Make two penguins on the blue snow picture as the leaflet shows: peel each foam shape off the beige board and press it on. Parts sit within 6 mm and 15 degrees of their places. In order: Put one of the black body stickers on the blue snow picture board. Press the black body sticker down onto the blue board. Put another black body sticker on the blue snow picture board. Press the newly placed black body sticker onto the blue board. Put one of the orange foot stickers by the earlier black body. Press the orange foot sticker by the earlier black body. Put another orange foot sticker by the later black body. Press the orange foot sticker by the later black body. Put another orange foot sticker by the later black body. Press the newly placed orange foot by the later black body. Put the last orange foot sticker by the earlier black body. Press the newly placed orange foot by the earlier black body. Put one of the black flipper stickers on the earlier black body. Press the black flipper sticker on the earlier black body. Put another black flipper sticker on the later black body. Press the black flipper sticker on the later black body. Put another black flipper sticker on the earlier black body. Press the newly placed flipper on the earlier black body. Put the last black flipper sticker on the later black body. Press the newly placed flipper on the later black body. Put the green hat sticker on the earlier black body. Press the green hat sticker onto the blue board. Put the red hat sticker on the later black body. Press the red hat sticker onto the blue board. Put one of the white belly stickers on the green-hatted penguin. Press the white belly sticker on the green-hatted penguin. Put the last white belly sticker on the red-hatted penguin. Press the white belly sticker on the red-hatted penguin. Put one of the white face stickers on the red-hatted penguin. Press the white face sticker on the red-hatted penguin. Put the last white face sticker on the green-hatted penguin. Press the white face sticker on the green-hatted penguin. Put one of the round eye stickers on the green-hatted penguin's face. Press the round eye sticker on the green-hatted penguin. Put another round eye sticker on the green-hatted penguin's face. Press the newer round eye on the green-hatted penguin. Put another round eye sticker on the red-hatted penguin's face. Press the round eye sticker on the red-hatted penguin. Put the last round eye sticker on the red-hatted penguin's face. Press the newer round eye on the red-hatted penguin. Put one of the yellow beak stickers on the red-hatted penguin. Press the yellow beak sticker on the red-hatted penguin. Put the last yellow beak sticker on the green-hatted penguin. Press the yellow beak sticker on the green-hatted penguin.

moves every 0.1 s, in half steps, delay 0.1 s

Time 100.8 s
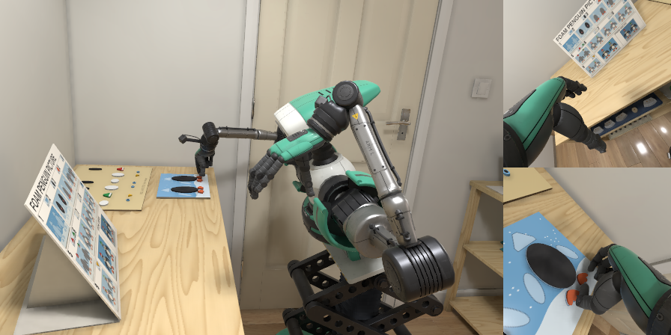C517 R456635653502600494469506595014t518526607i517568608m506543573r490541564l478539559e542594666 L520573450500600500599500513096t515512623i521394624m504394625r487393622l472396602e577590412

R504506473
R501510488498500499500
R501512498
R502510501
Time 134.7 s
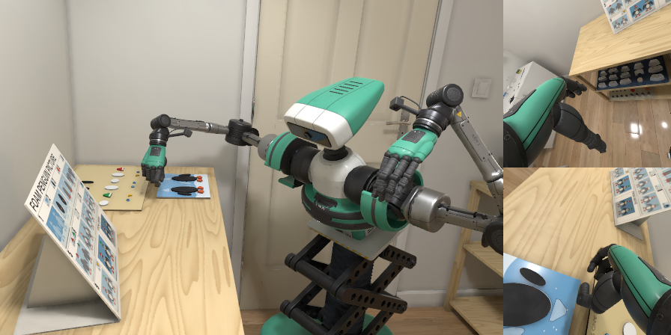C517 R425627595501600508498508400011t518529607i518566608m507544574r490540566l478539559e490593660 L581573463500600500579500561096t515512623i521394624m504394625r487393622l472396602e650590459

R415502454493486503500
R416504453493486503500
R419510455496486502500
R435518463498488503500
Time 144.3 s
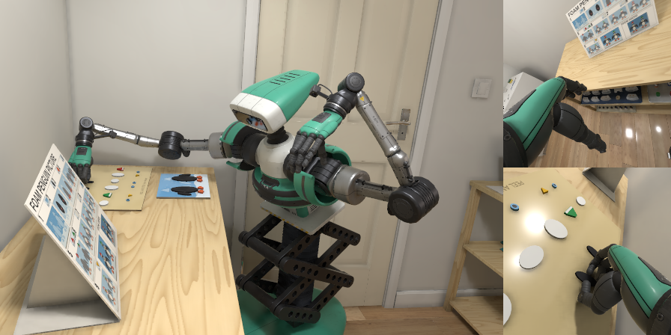C517 R354639620500600499514499401005t517532606i518561607m506544570r490540562l479539557e426608660 L540573502500600500579500562096t515512623i521394624m504394625r487393622l472396602e608590498

R500494500r500501498l500501498
R502492501m500500498
R502490501
R500488500
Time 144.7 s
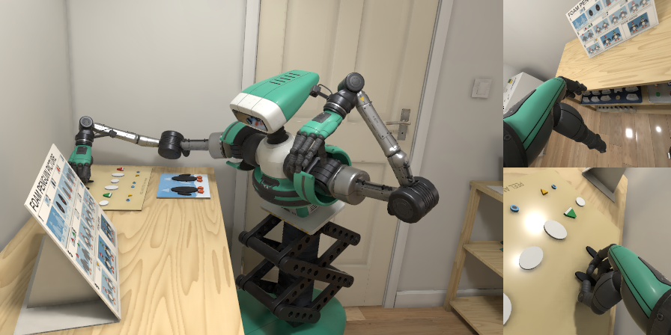C517 R354638620501600499514499401004t517533606i518560608m506544567r490541560l479540554e426608660 L540573502500600500579500562096t515512623i521394624m504394625r487393622l472396602e608590498

R500486500
R500482500
R500478500
R502478501
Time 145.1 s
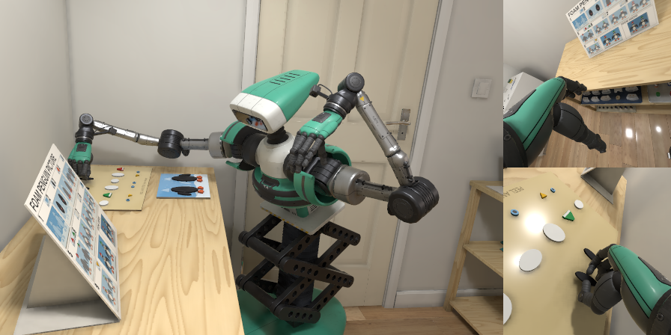C517 R354635620500600499514499401004t517533606i518560608m506544566r490541560l479540554e426606660 L540573502500600500579500562096t515512623i521394624m504394625r487393622l472396602e608590498

R502484501
Rm500500501
hold
hold
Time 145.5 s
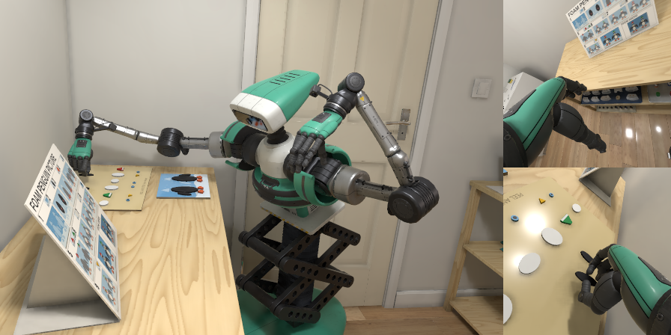C517 R354632620500600499514499401004t517533606i518560608m506544566r490541560l479540554e425605659 L540573502500600500579500562096t515512623i521394624m504394625r487393622l472396602e608590498

B500502499
B499510495
R500498500m500500501l500500501 B497523491
Ri500498500r500500501 B496535486
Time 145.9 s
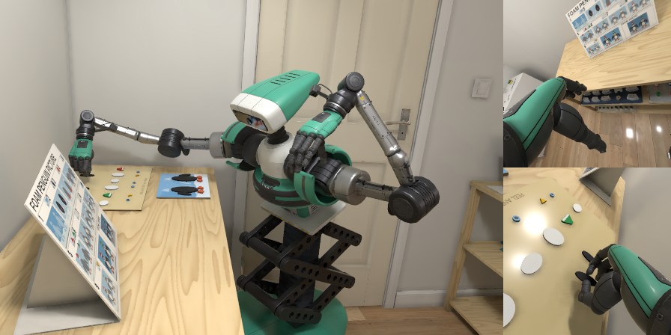C517 R357633620501600499513499401004t517533606i518560608m506544567r490541560l479540554e429605657 L540572500500600500580500560096t515512623i521394624m504394625r487393622l472396602e610590494

B496544482
B495551479
Rt500501500m500500501 B495557477
Rm500500502r500500501l501500501 B495560475
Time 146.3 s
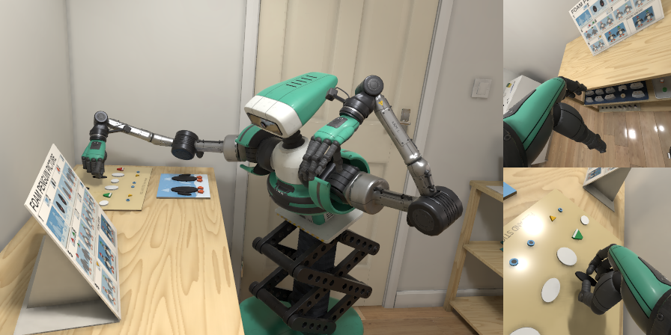C517 R370632616501600499508499400004t517533606i518561608m506544568r490541561l478540555e441604652 L547573487500600500583500556096t515512623i521394624m504394625r487393622l472396602e615590481

Ri500499499m500500502r500500502 B495560475
Rm500500502l500499502 B494557477
Rt501500500m500500502r500500502 B495552479
Rm500500502 B496544482
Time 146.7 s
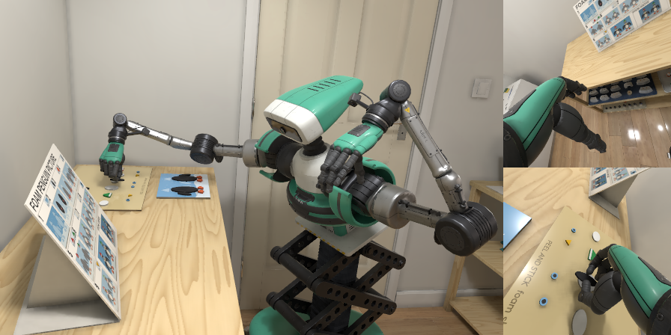C517 R387632611500600499501499400004t517533606i518561608m506544570r490541562l479540556e461604641 L555573469500600500586500550096t515512623i521394624m504394625r487393622l472396602e622590459

Rl501500501 B497535486
Rm500500501 B497523490
Rt499501500m500500501r500499501 B498511495
hold
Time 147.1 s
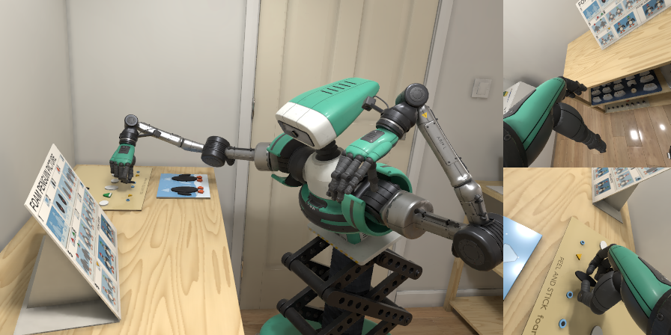C517 R396632607500600500497500400004t518533606i518560608m506543572r490541564l479539558e472605634 L559573459500600500588500547096t515512623i521394624m504394625r487393622l472396602e625590445

hold
hold
Rt500502499r500500499
Rm500500499
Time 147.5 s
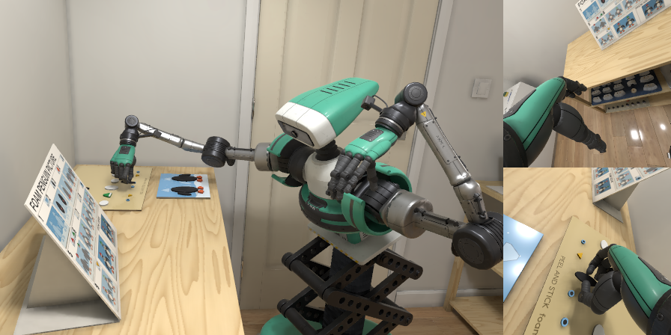C517 R396632608500600499497499400004t517533607i518561608m506543572r491540564l479539558e473605634 L558573460500600500588500547096t515512623i521394624m504394625r487393622l472396602e626590444

hold
hold
Rl500500499
Ri500498500m500500499r499501499
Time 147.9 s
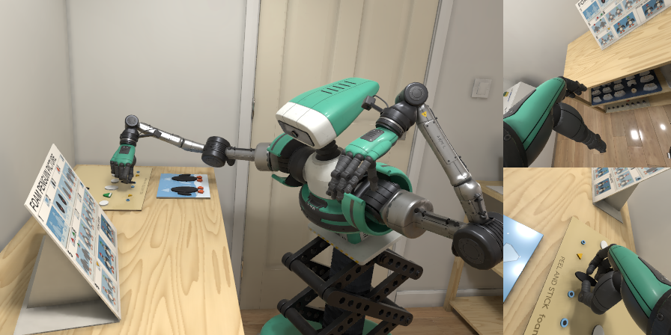C517 R396632608500600499497499400004t517533606i518561608m506543571r491540564l479539558e473604634 L559573460500600500588500547096t515512623i521394624m504394625r487393622l472396602e626590444

hold
R507496505
R526492515500502500500i500499499
R547488530500504500500
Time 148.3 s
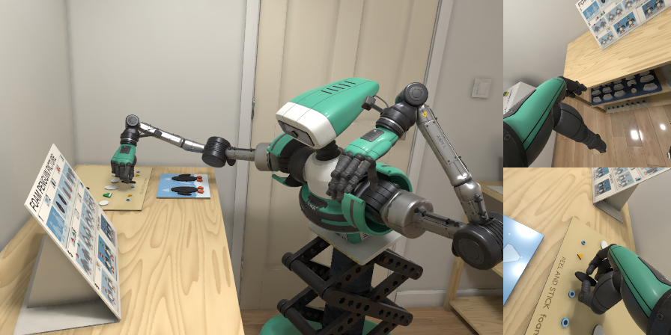C517 R397631608500600499497499400004t517533606i518560609m507543570r490541563l479539557e473605635 L559573460500600500588500547096t515512623i521394624m504394625r487393622l472396602e626590444

R570486543500506500500t500501499m500500501
R584486550498508499500r500500501l500500501
R585490549498506499500
R581492545498506499500m500500501
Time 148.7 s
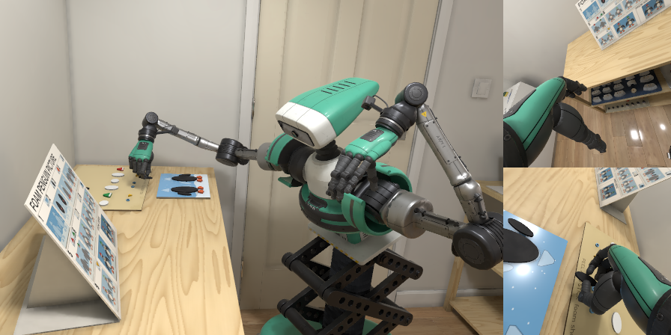C517 R412629618500600499492499400004t517533606i518561608m507543571r490541563l479539557e485609653 L559573460500600500588500547096t515512623i521394624m504394625r487393622l472396602e626590444

R573492538r500500501e598376584
R567492533498504499500m500500501e589356554
R566496538498506499500
R574502548498508499500
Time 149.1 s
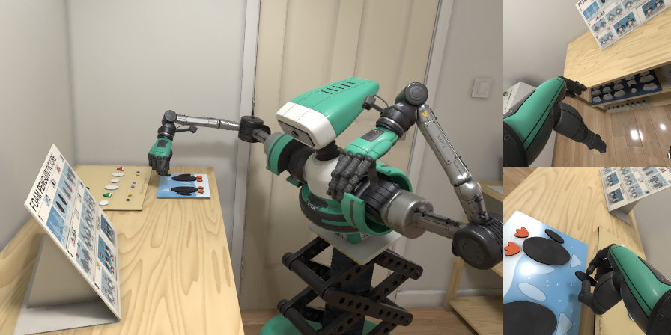C517 R427628626499600500489500401004t517533606i518561608m507543572r490541564l478539558e505588670 L559573460500600500588500547096t515512623i521394624m504394625r487393622l472396602e626590444

R580508552498510499500
R571514546498508499500
R552520530498504499500
R526516515
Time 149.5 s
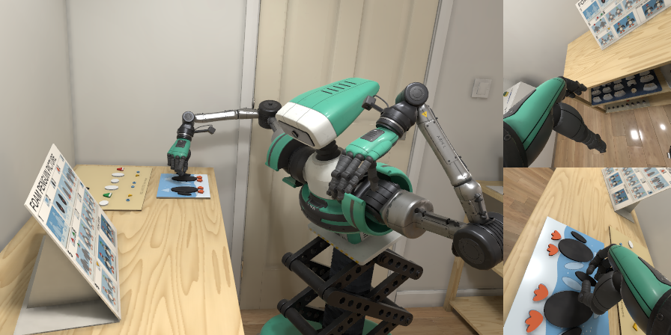C517 R442630635499600499483499401004t517533606i518561608m507543572r490541564l478539558e523572674 L559573460500600500588500547096t515512623i521394624m504394625r487393622l472396602e626590444

Rt501501500
hold
hold
R498504499508500498500
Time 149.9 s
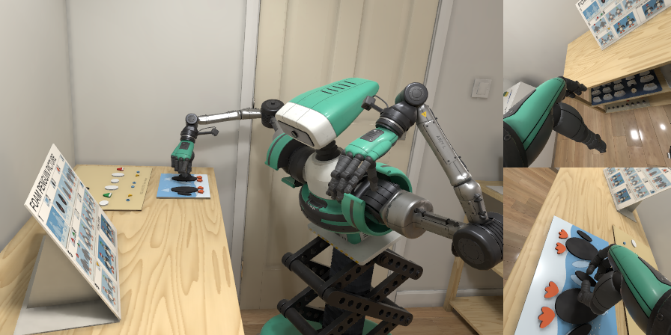C517 R444632636500600499483499401004t518533606i518561608m507543572r490541564l478539558e526571674 L559573460500600500588500547096t515512623i521394624m504394625r487393622l472396602e626590444

R495510497519500496500
R493514495522500496500
R495514497521500497500
R498516499514500497500
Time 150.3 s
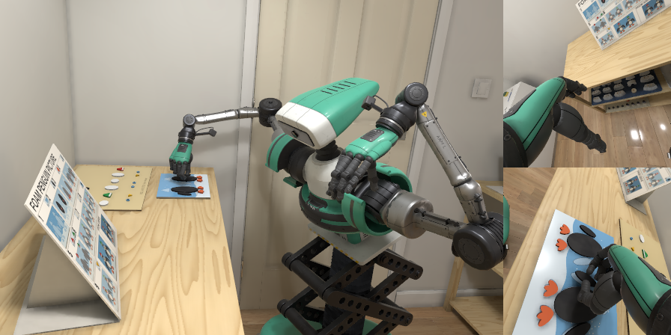C517 R443635636502599513483514402004t518533606i518561608m507543572r490541564l478539558e523570673 L559573460500600500588500547096t515512623i521394624m504394625r487393622l472396602e626590444

R500518500
R500514500
R500510500
hold
